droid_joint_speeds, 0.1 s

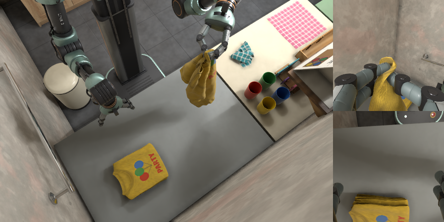R joints 2 11 113 12 -115 -85, 411 -281 201, 0 0 -100, 0 100 0, 126, tips 0 -75 146, 12 74 147, -12 74 147. L joints 20 -4 127 51 -84 61, 536 37 551, 56 -80 -20, -82 -57 0, 0, tips 0 4 143, 12 -5 145, -12 -9 146. Torso joints 874. Base. Camera 801 -300 1197, -27 19 -94, 56 83 1

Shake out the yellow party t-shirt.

[0.00, 0.00, 0.00, 0.00, 0.00, 0.00, 0.00, 0.000, 0.000, 0.000, 0.000, 0.000, 0.000, 0.000, 0.000, 0.000, 0.00, 0.00, 0.00, 0.00, 0.00, 0.00, 1.00, 0.000, 0.000, 0.000, 0.000, 0.000, 0.000, 0.000, 0.000, 0.000, 0.000, 0.000, 0.000, 0.00]
